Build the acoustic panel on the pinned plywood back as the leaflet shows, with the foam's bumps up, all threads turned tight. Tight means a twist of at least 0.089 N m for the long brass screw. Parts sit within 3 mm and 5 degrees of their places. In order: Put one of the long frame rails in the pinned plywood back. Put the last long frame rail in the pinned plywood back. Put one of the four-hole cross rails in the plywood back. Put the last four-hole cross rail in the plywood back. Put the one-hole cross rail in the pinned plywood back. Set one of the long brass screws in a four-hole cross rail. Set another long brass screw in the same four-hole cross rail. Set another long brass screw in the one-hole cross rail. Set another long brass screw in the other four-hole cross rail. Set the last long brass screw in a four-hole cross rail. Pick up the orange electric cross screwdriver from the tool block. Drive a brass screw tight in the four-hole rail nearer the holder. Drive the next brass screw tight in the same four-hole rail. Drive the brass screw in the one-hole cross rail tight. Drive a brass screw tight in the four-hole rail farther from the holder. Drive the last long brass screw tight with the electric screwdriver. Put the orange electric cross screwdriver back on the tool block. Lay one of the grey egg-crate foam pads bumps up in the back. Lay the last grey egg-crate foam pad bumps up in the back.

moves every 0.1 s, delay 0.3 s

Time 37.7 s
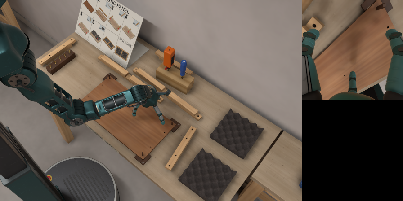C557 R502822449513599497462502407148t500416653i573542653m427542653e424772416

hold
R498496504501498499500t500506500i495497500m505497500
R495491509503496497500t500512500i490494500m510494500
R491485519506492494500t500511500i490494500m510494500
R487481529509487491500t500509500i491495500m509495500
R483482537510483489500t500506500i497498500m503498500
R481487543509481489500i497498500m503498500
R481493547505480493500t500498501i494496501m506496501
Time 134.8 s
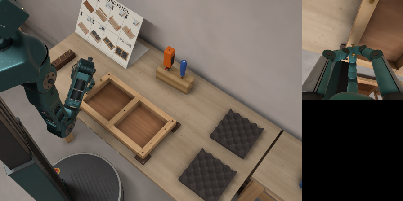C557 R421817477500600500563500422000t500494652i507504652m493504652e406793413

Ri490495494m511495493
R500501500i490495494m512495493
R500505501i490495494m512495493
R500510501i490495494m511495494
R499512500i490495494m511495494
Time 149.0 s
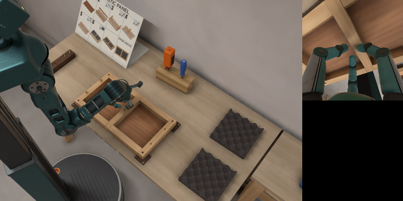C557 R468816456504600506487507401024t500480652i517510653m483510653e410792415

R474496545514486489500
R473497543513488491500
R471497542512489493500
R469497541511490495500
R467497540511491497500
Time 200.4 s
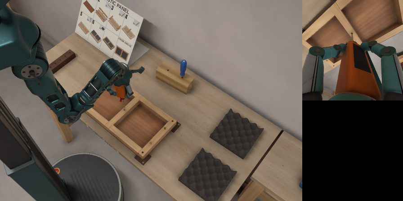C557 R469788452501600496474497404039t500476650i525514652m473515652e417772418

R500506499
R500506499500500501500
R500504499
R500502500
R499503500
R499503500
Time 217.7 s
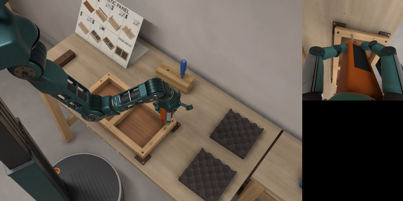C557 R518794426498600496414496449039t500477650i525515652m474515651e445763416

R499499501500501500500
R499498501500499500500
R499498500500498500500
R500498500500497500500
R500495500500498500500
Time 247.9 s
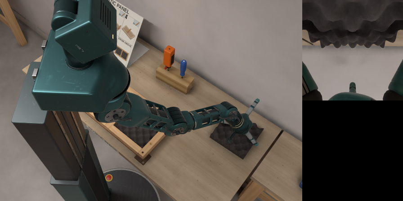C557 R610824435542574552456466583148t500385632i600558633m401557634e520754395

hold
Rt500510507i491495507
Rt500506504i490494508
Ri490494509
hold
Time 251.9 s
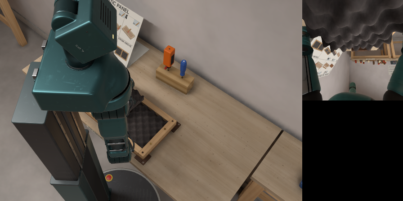C557 R454802473456575549411467469148t500405648i592553640m401557634e471773375

R490504503501497501500
hold
hold
hold
R504504502499502502500
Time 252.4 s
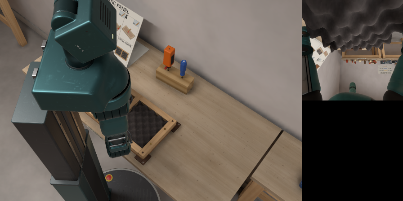C557 R440805476450574544415466460148t500405648i592553641m401557634e470772381

R506510504499504503500
R506513505500503503500
R505514503500502502500
R505513499499502501500
R505510496
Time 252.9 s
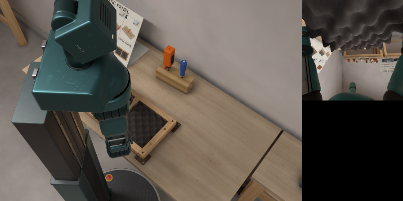C557 R442808477449573546415463462148t500405648i592553641m401557634e470772381

R503508498498500498500
R500507501497500496500
R498508502496500495500
R497507503496500495500
hold
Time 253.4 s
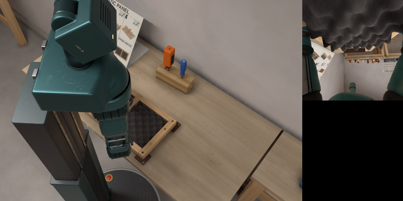C557 R444813477449573545414462465148t500406649i592553641m401557634e470773380

R499501500
hold
hold
hold
hold
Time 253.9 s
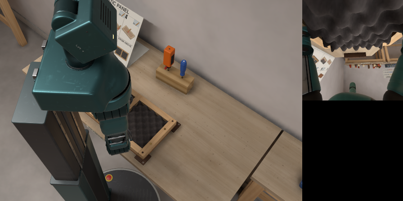C557 R443816478454578542412466466148t500406648i592553641m401557634e469772384

hold
R500501499t500502501
hold
Ri498499501
R500501500
Ri499499501
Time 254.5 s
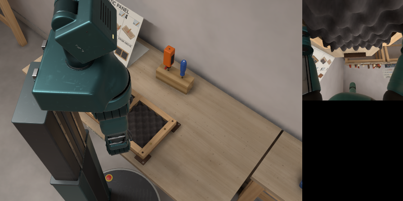C557 R443816478454578542412466466148t500405648i591553641m401557634e469772384

Rt500491493i508505493
Rt500484487i511506490
Ri511506490
Rt500488489i504502496
Rt500493494i499500500
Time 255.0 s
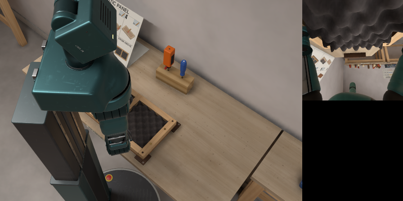C557 R443816478454578542412466466148t500402646i595555638m401557634e469772384

hold
Ri498499501
Rt500498499
hold
hold
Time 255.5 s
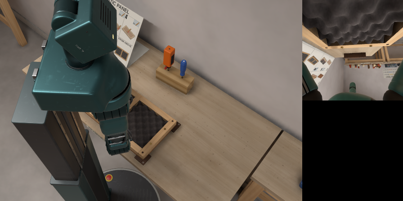C557 R443816478453578542412466466148t500386632i600558633m401557634e469772384

hold
hold
hold
R500499500
hold
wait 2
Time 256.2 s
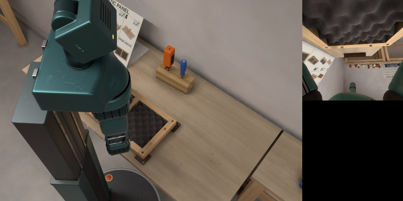C557 R443816478453578542412466466148t500384631i597556635m401557634e469772384

R500492499
R501482498
R502471493
R503462488
R504459483
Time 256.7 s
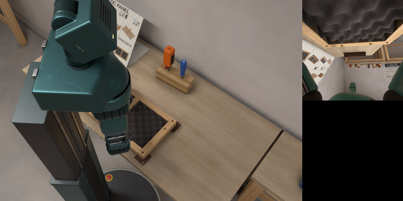C557 R443813478453578542412465466148t500384631i597556635m401557634e469772384

R505462482
R504470485
R503480491
R501489496
hold
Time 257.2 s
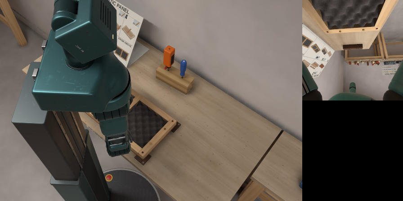C557 R445793470453578542412466467148t500384631i597556635m401557634e470772382

hold
hold
hold
hold
hold
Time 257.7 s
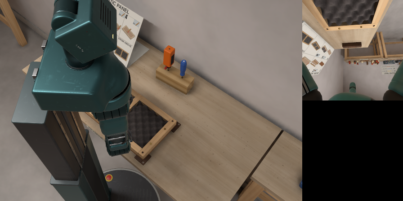C557 R445790468453578542412466466148t500384631i597556635m401557634e469772383

hold
hold
hold
hold
hold
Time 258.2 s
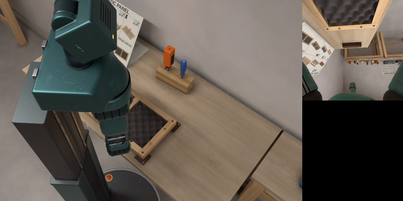C557 R445790468453578542412465466148t500384631i597556635m401557634e469772383

done
